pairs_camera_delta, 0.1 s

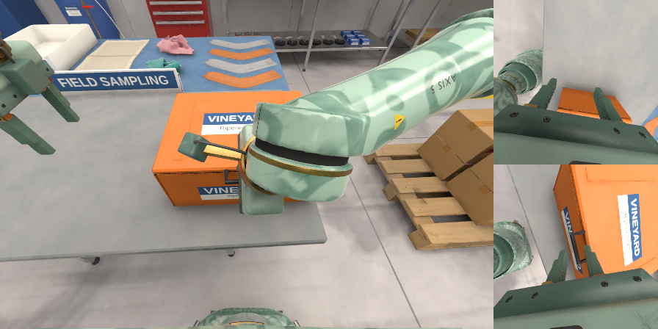R -6 27 349, -23 19 95, -3 -98 19, 32. L -328 -59 336, 1 61 79, -3 -79 61, 70. Base. Head 0 52. Camera 468, 0 -62 -78

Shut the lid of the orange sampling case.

R: position x=+11 y=-15 z=-18 rotation rx=+0.0 ry=+0.3 rz=+0.3 grip=+4 | L: position x=+0 y=+0 z=+0 | base forward=+0 left=+0 turn_left=+0.0
